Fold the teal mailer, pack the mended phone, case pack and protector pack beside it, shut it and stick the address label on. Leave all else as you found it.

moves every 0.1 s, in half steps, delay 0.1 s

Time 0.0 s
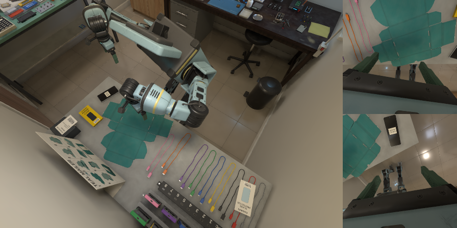C564 R405694440500600501436499577110e383664508 L452709353501600500436500577110e524671330

hold
B495499505
B483496517
B468493532
B456490544
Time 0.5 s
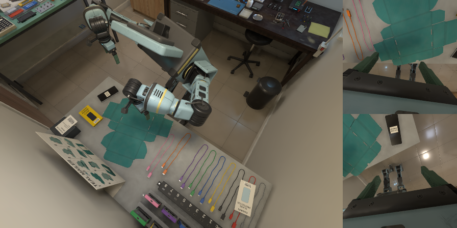C564 R407694439500600501433499575110e384664508 L458709354501600501433500575110e529671333

B450488550
B451489548
B459491540
B473494528
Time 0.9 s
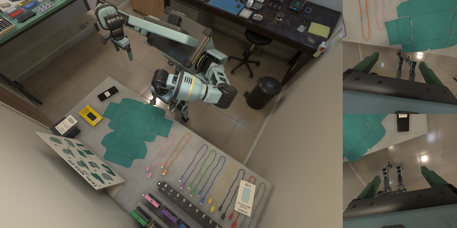C564 R426694444500600501423499564110e392664507 L488708367501600500423500564110e559671353

B489497512
hold
hold
hold
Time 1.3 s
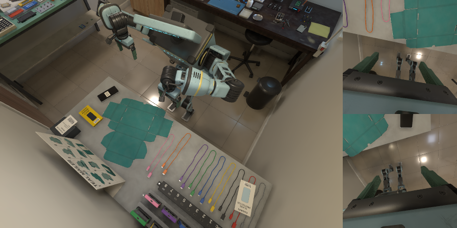C564 R429694444500600501421499562110e394664507 L494709369501600500421500562110e569671362

hold
hold
hold
hold
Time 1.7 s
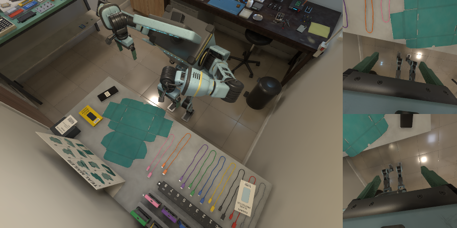C564 R429694444500600501421499562110e394664507 L494709369501600500421500562110e569671362

hold
L498500500500500502500
L492502497499502504500
L487504494497504506500
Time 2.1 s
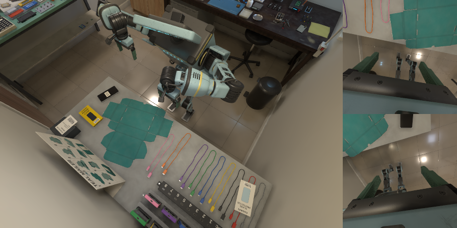C564 R429694444500600501421499562110e394664507 L493709369500600500421500562110e569671362

L481506491495506507500
L477506489494506511500
L472506486494508515500e502504498
L468508483493510517500e502504498
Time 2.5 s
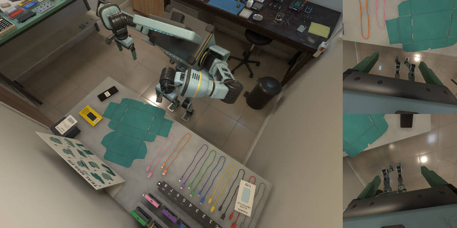C564 R429694444500600501421499562110e394664507 L489710367493600497424496565110e568672361

L462508480491512519500e502504498
L459506478489514521500e502504498
L453504477487516522500e499510496
L449502475484518526500e501510496
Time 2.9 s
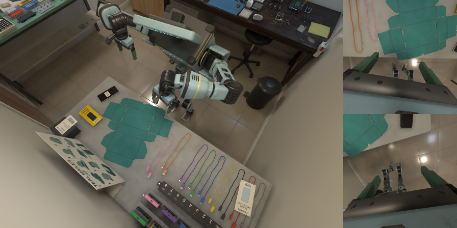C564 R429694444500600501421499562110e394664507 L480711363478597492432491573110e569673361

L445498474482520528500e503510496
L445494474478524527500e503510496
L443492474476526529500e501510496
L441488473473526531500e503514494
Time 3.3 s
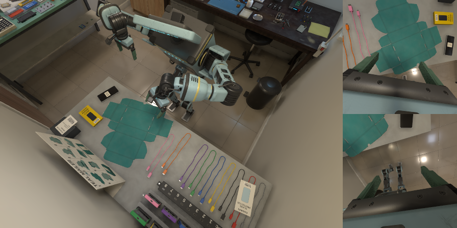C564 R429694444500600501421499562110e394664507 L468711357457589484448490585110e568675360

L439482475469528532500e503514494
L440476479465532531500e503516494
L441472486463534531500e503516494
L443468490461534533500e503516494
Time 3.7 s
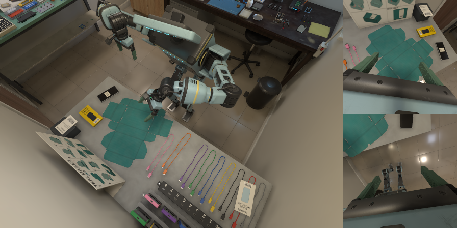C564 R429694444500600501421499562110e394664507 L455707353433571478470501595110e568678359

L446464496457536534500e505516495
L451462505453538534500e505518495
L457458516451540533500e503514496
L462458525449540533500e503514496
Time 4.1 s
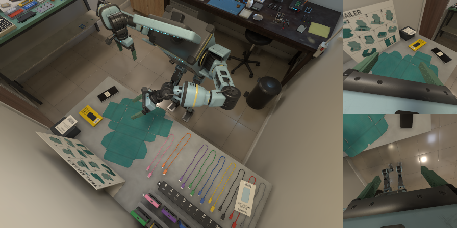C564 R429694444500600501421499562110e394664507 L443699353412544481494529596110e569681358

L469456534445540534500
L477458545441542534500
L486462555438542536500
L495466562436542537500
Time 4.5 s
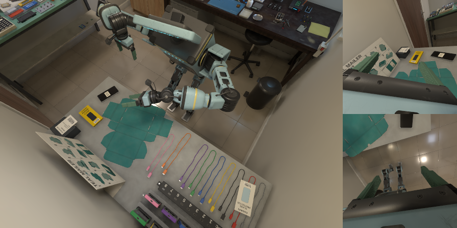C564 R429694444500600501421499562110e394664507 L437690361401515498509567574110e569685357

L504472571432542537500
L511476578426544538500
L518486583419544541500
L527496583415544542500
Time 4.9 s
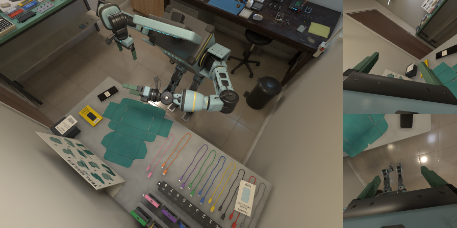C564 R429694444500600501421499562110e394664507 L439684377405493529501597526110e569688356

L531510577413542542500
L531522569411540542500
L530534559413538540500
L530544547416538538500e480504499
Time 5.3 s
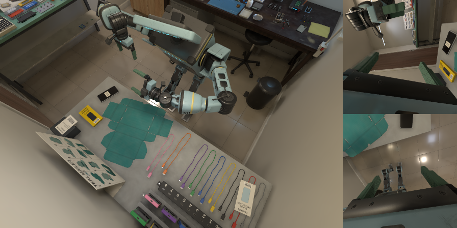C564 R429694444500600501421499562110e394664507 L446687393422495562468589466110e567690356

L527554534418536535500e480506499
L527562520421536533500e482504499
L525566508423536529500e484502500
L523568495426536526500e482496501
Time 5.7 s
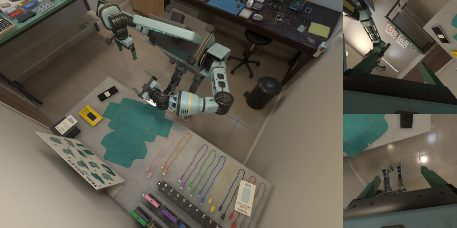C564 R429694444500600501421499562110e394664507 L452699400440520577435544438110e563691355

L522572485428538522500e484498502
L524570475431538518500e484498502
L521564465435536515500e486496502
L520562456440536510500e484500502
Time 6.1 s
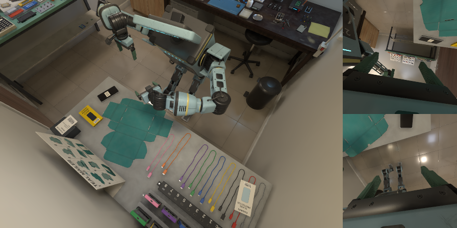C564 R429694444500600501421499562110e394664507 L457714395455552573414499448110e559691356

L521560451443536506500e484500502
L522554445445534504500e484498502
L520546442447532501500e484500502
L521538440452530497500e486500502
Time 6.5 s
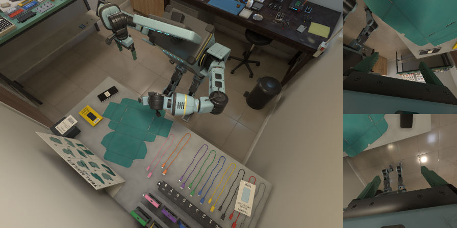C564 R429694444500600501421499562110e394664507 L462727384470577556405478478110e556691356

L521534438456528496500e488496502
L521528438460526494500e488496502
L520520442463524493500e486498502
L518514446467520491500e490504501
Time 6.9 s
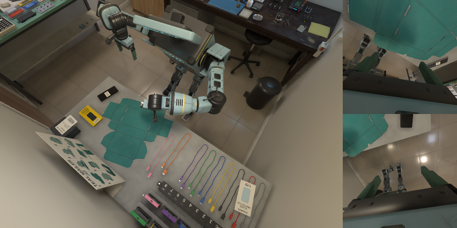C564 R429694444500600501421499562110e394665507 L466733371482592533403478506110e554691356

L517510450471518490500e492502501
L517508454473516490500e488496502
L516508458477514491500e494500501
L513502464481512491500e492502501
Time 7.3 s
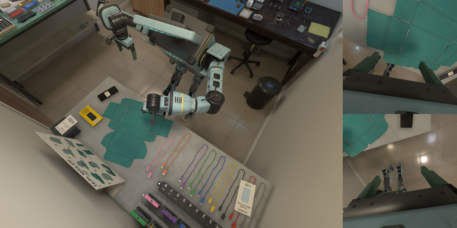C564 R429694444500600501421499562110e394664507 L470736360492599514403489523110e551691357

L511498467483510492500e494500501
L512502475487508492500
L509498479489506494500
L506500485493504495500
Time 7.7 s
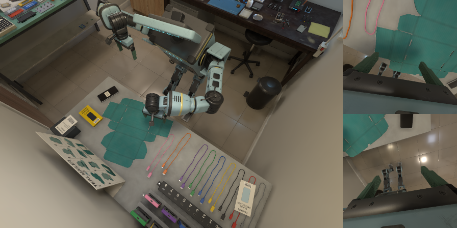C564 R429694444500600501421499562110e394664507 L472736353498600503405497531110e550691357

L503498490494504497500
hold
L500500498
L500500498
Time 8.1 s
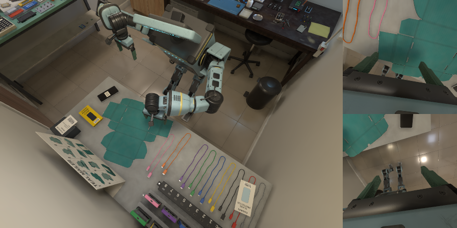C564 R429694444500600501421499562110e394664507 L473736352500600500406500534110e550690357

hold
hold
R485524464500498500460 L500536500500500500460
R472548427498498500460 L500568500500498500460
R466560410498494502460 L498570498500498498460
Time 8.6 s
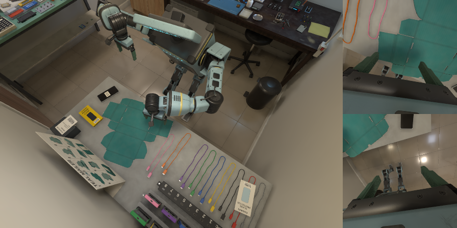C564 R428696441500600500421499561106e394665505 L473738352500600500406500534102e550692357

R464556410495488503460e502524446 L498548498500500500460
R466556412493486503460e504526446 L500524502500500500460
R466554414493486503460e504530446 L502506502500500500460
R466556412494486501460e506530444 L500498500500500500460
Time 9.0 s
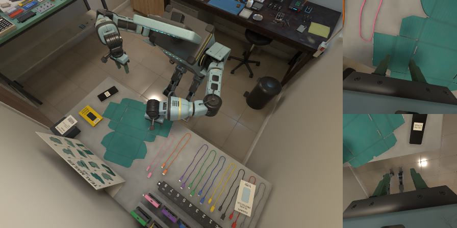C564 R420708422499600498417500555048e393671493 L473749351500600500405500533045e550697356

R466556410494488501466e510528443 L500500500500500500470
R466556410493488503500e514528441
R466556412493486503500e519528438
R464556412493486503500
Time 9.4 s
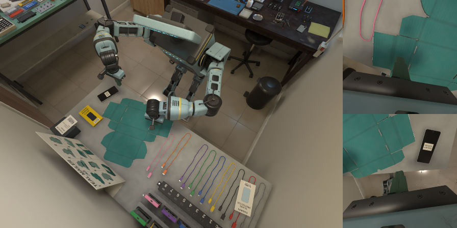C564 R413721403498600495412500547000e396677480 L473749352500600500406500533000e550697356

R464556412493488503500
R466558412493488503500
R469558419493488503500
R478562440493490503500
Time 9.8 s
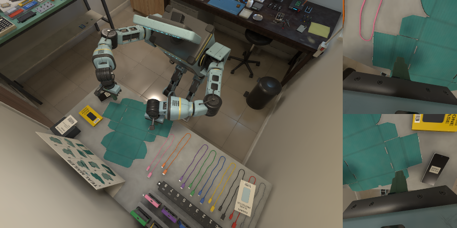C564 R405733385497600491408501538000e401685466 L473749352500600500406500533000e550697356

R489566466496494501500
R494556487 L500500500
R497542495
R500522498
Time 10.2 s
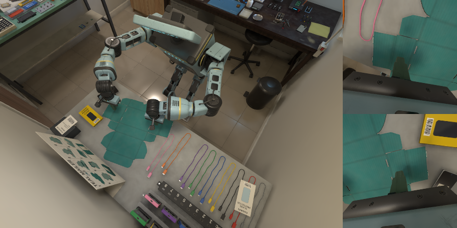C564 R402747376497599489406501533000e405693459 L473749352500600500406500533000e550697356

hold
R500500500
hold
R498506502 L500506500
R494536501 L499538504
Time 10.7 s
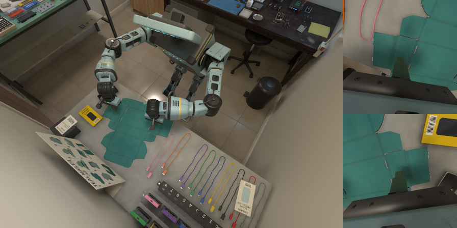C564 R402750376496599489406500534000e405695459 L473749352500600500406500533000e550697356

R490568501 L501568506
R492568499 L501566504
R496546499 L500544500
R500522500 L500522500
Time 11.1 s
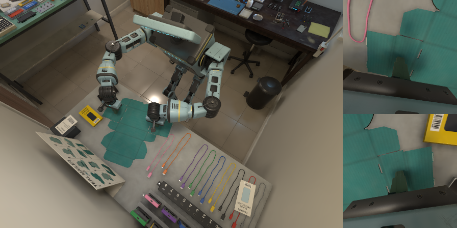C564 R401761376497599489406501534000e404701459 L473760352500600500406500533000e551703355

hold
hold
R508516513504502499500 L505512505500504498500
R518512529504506499500 L511510510500508498500
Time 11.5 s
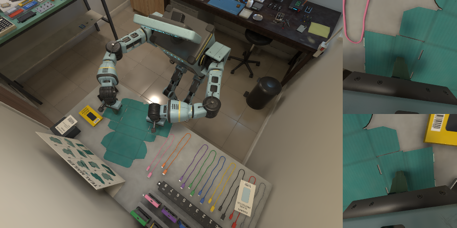C564 R401761376496599488406500533000e404701459 L473761352500600500405500533000e551704355

R530512547506510499500e475486535 L518510517500510498500
R536512558507514497500 L523512523500514498500
R542512563507516495500 L525512526502516498500
R542512563509516495500 L523512525502516498500
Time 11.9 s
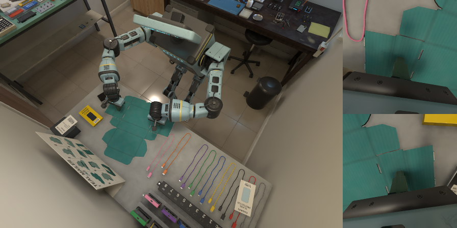C564 R405761384496599490408500540000e399698465 L476761355500600499408500540000e554703355

R541512565509514495500 L523512523500516498500
R542512563507514495500 L523512525500516498500
R542512563509516495500 L523512525502514498500
R544512563509516495500 L522512527502514498500
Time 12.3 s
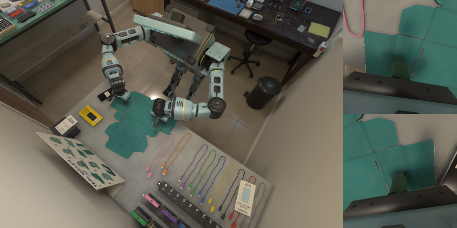C564 R414761397497600494413500550000e394696473 L480761360499600499413500550000e558703354

R544514563509516495500e486494528 L522512527500516498500
R544514561507514495500e488492525 L520512527500516498500
R537514552507512495500 L519512523502512498500
R527514540507508495500 L514512518502510498500
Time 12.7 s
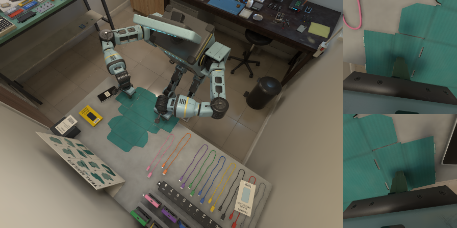C564 R422761408498600497420500560000e391694479 L484761365499600499419500559000e561703354

R515512522505504497500
R506512511
hold
R503512505
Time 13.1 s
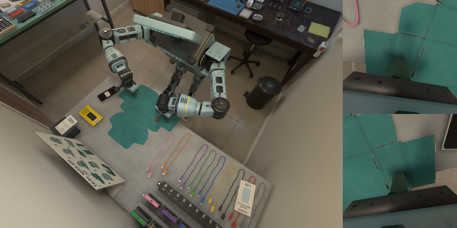C564 R426761413500600499422501563000e391694481 L485761367499600499422500563000e562704354

hold
R505512507502496500500 L504510503500496498500
R505512509502494500500 L503510505500492498500
R506512511 L503510505502496498500
R508512511 L503510505
R508512513502502498500 L503510505500502498500
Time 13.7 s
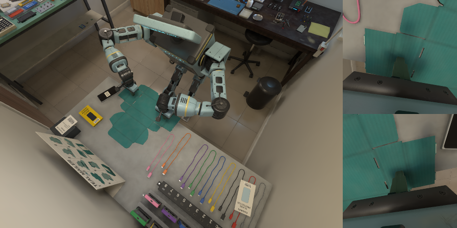C564 R426761414500600499421500561000e390694481 L486761367500600500420500560000e562704354

R508512513 L503510505
R506512511 L503510505500502498500
R507512509504502499500
L504510503502502500500
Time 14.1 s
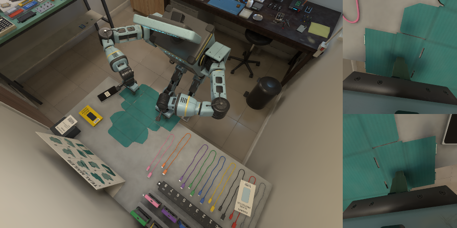C564 R427761415500600499421501562000e390694482 L486761368500600499421501561000e562703354

R503512507
hold
hold
R524484514497500504500 L490484511503500496540e482486501
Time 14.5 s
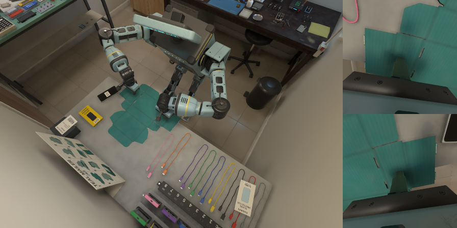C564 R428761416500600499422500563000e390694482 L486761368499600500422500562000e563704354

R547462525493500507500 L473460520505500495540e459472504
R570464532484498512500 L445460529505500495540
R587484539482500516500 L428482538507500495540
R595498540480500515500 L421498541507500495540
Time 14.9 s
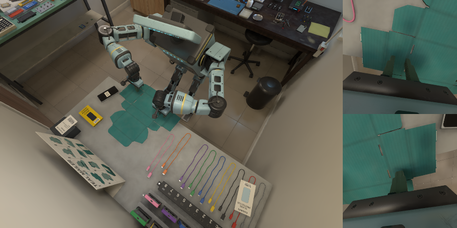C564 R437756420495600493422500562000e391689482 L480755372502600502422500562035e554700355

R594500538480500515500e538470445 L420500539505500497540
R595500540479500517500 L424500540505500497540
R590506537479500517500 L432502537505500497532
R566532522482500514500 L452516525
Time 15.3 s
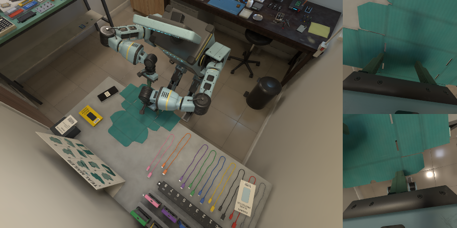C564 R458755428482596477422500562000e399683470 L463755381506600507422501562093e535700360

R538556503486502510500 L472534512
R519560495493502505500 L488542502
R507548491498500502500 L498538502
R494526485 L500522500
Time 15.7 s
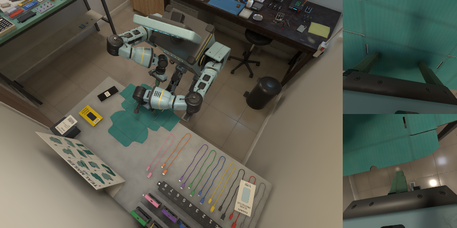C564 R468764430474591467422500562000e411687455 L455761384507599508422501562110e527704363

R483508479 L502522500
R483494479
R488484484e490480513
R492468487e492470515
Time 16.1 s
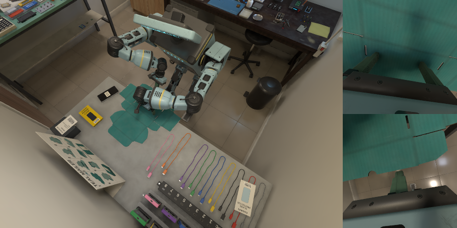C564 R466767427474591467422500562000e409689456 L455761384506600507422500562110e528704363

R490454486e493466519
R483450479
R478452471498500498500
R473454462495500491500
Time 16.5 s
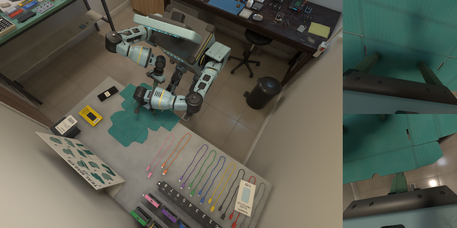C564 R464759425474591468422499562000e408683460 L455761384505600507421500562110e528704363

R469458459494500485500
R469470459495500479500
R469480459495500475500
R467488459496498473500
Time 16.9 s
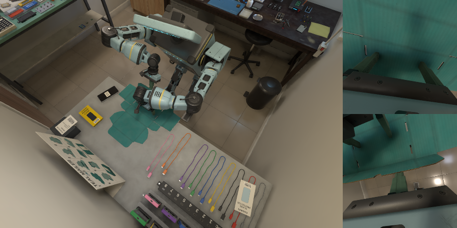C564 R459750418484593466422510562000e400682469 L455761384505600507421500562109e527704363

R467496459494498473500
R469506461494498475500e470532542
R473512466495496477500
R483510479498498486500
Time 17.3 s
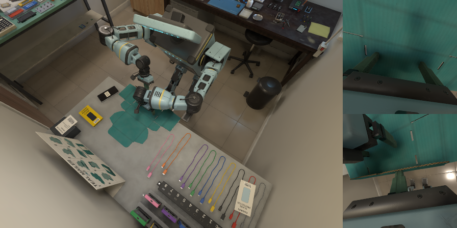C564 R453749410503593463425527560000e392688479 L455761384505600507421500562109e528704363

R491506491
hold
hold
R512490512
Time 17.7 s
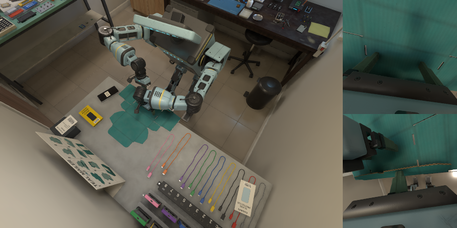C564 R451750408510592462426532559000e391691482 L455761384505600507421500562109e527704363

R524474528
R509446534498500500500
R477430531498500498500 L506516503e500502500
R439450519495500491500 L505492507498496498500e502484500
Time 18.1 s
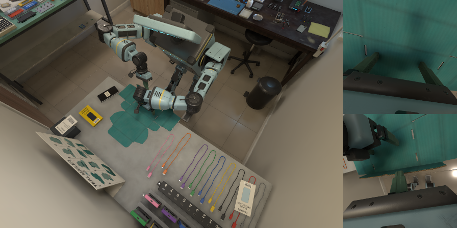C564 R453741414510592461426533559000e390687484 L455761384505600507421500562110e527704363

R410482505492498487500 L505466511494492501500
R399498500490498484500 L500464516485484508500
R397502497488500484500e481538588 L501482522478478509500
R397504497488500484500 L503494525476476511500
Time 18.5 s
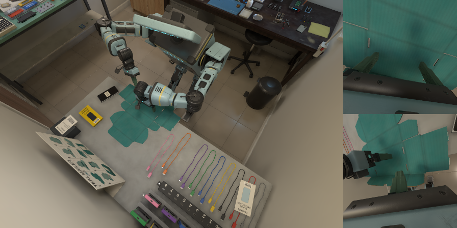C564 R434737415519588456429544556000e384691503 L455756387502600499416502554110e528699363

R400504494490498484500 L502498527476476511500
R404506476490498484500 L502498527474476510500
R411512455488500484500 L503498525474476510500
R425518435488500484500e499526465 L503502523476476511500
